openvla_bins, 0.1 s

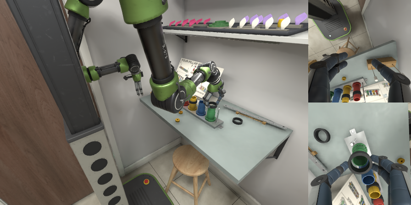R 351 6 891, 7 85 52, -95 21 -22, 49, tips 0 -33 145, 12 33 147, -12 32 147. L -95 -81 1014, 14 80 58, -9 -57 82, 56, tips 0 37 145, 12 -36 147, -12 -37 147. Base. Camera 1484, -8 -85 -52

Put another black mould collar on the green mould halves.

128 129 129 129 128 128 69 128 128 128 128 128 128 128 128 128 128 128 128 128 128 128 114 128 128 128 128 128 128 128 128 128 128 128 128
